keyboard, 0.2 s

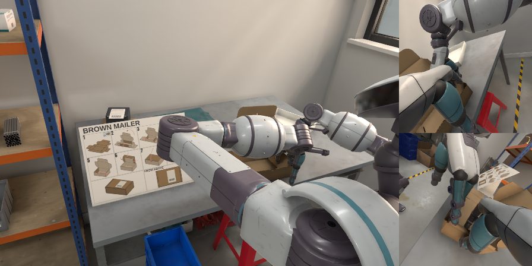R 433 746 1066, 0 100 0, -95 0 -32, 12, tips 22 37 153, 23 84 154, 9 55 79. L 434 712 949, 2 100 2, -28 2 -96, 87, tips 21 13 152, 22 -133 151, 8 -54 93. Base. Camera 800, 3 51 86, 100 -6 0

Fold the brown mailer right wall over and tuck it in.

R> x12 thumb -1 -5 1 index -1 3 1 L> x15
